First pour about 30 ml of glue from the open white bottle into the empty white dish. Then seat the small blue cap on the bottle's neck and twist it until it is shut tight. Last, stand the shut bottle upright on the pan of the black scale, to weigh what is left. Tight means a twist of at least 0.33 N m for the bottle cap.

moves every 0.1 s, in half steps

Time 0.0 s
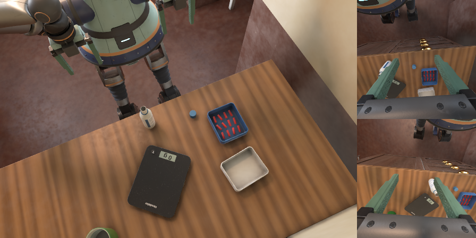C567 R421667363500600500592500539080e351619367 L492663394500600500592500539080e535617449

hold
L499504498501496502500
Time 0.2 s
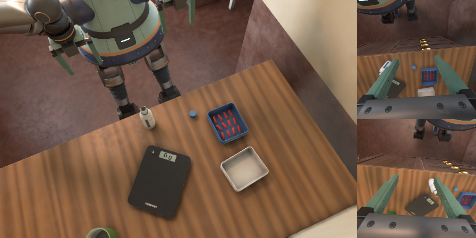C567 R421667363500600500592500539080e351619367 L492663394500600500592500540080e535617449

L494510490502492507500
L490520483505486514500
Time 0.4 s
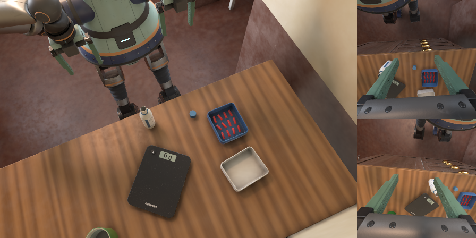C567 R421667363500600500592500539080e351619367 L491664392496600501590503543080e535618448

L487528478509478521500
L486530474511474523500
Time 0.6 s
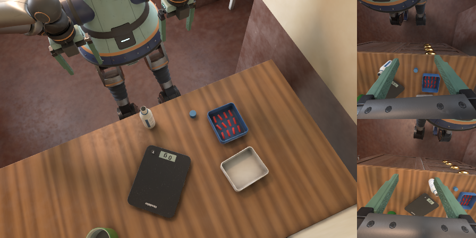C567 R421667363500600500592500539080e351619367 L490668390487599505585508552080e537620446

L486530474509474523500
L486530474509476523500
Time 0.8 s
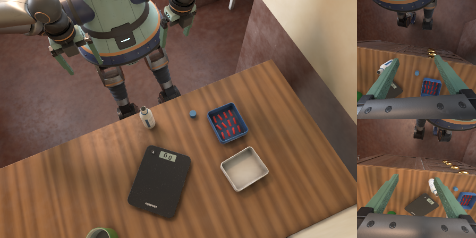C567 R421667363500600500592500539080e351619367 L488671387479597506579513560080e538622444

L486530474508476525500
L486530474508474525500
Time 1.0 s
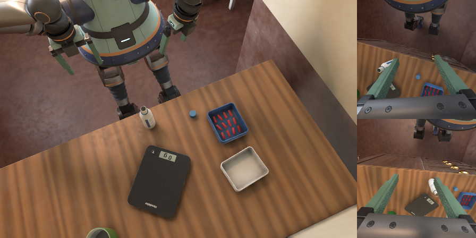C567 R421667363500600500592500539080e351619367 L487675384469595507571518568080e540625442

L486528474509474523500
L484528471509476523500e516532483
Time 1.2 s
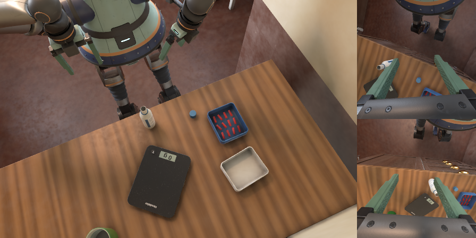C567 R421667363500600500592500539080e351619367 L485678381460591507563521575080e541627441

L484528471509476523500e520536486
L486530472509474523500e519540488
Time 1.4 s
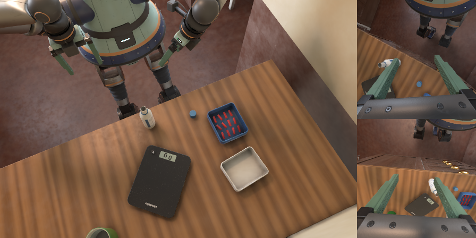C567 R421667363500600500592500539080e351619367 L484680378453588507555523580080e543631439

L486528472507476522500e519544488
L485528470509476523500e519544490
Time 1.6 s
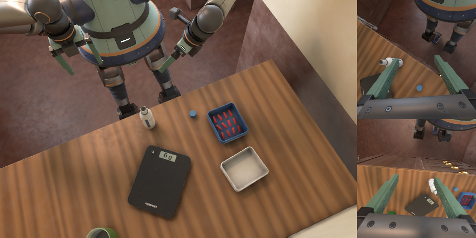C567 R421667363500600500592500539080e351619367 L482684375444583504543525587080e545636437

L487528470509474523500e516540492
L487528470509474523500e518544494
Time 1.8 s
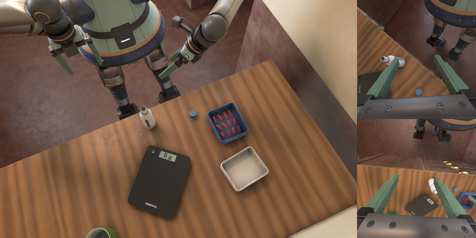C567 R421667363500600500592500539080e351619367 L480688371437577501532525591080e547641436

L486526472508476525500e518550494
L487528470508476525500e516552496
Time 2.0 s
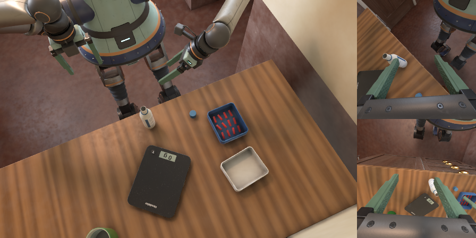C567 R421667363500600500592500539080e351619367 L479691368430571497521524595080e549646435

L487528468509474523500e513552497
L489526469509474523500e512548501
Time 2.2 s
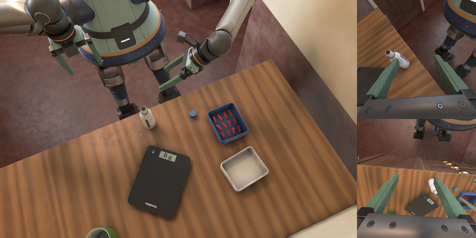C567 R421667363500600500592500539080e351619367 L477694365424565493510522597080e550652435

L489526469509474523500e510548500
L489526469509474523500e508552500
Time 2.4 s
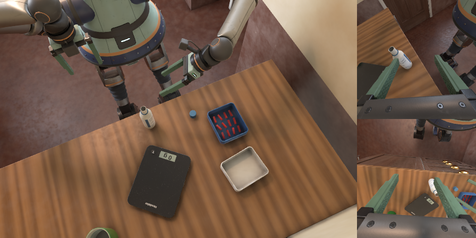C567 R421667363500600500592500539080e351619367 L476697361420559487498519598080e551657435

L489528469509476523500e506554499
L489528469509476523500e504554499
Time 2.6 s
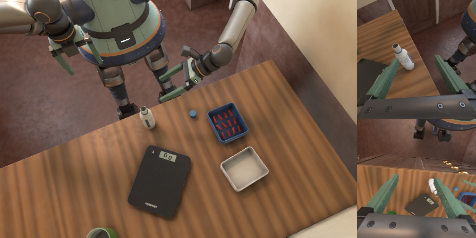C567 R421667363500600500592500539080e351619367 L475699359417554483490516598080e552663435

L490526467509474523500e503552503
L491526469509474523500e501550504
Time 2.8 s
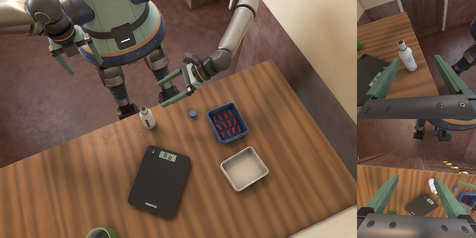C567 R421667363500600500592500539080e351619367 L474702355415547477479511597080e552669435

L489526469508474525500e499550504
L491522471507478520500e497546503
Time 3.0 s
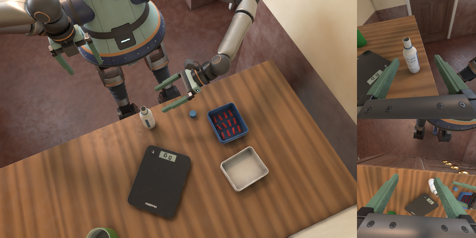C567 R421667363500600500592500539080e351619367 L473706351413538468467504594080e552674435

L495518480504484516500e497536503
L497512487504490509500e498522501
